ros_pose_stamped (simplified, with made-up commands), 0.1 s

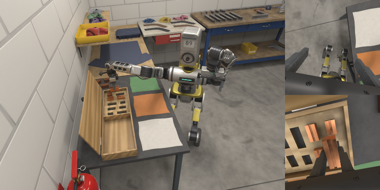R 265 -556 931, 0 0 -100, -89 -45 0, 28. L 444 138 1168, 0 0 -100, 0 -100 0, 110. Base. Camera 1338 53 1793, -74 -26 -62, -29 96 -5
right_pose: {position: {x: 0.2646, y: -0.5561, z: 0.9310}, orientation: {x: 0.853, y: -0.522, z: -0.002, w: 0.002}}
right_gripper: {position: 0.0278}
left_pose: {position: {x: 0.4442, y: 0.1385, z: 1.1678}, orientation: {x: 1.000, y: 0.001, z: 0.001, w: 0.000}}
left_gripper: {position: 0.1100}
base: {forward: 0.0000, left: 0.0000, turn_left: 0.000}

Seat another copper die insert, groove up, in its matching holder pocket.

right_pose: {position: {x: 0.3082, y: -0.5491, z: 0.9329}, orientation: {x: 0.850, y: -0.527, z: -0.002, w: 0.002}}
right_gripper: {position: 0.0009}
left_pose: {position: {x: 0.4440, y: 0.1390, z: 1.1679}, orientation: {x: 1.000, y: 0.001, z: 0.001, w: 0.001}}
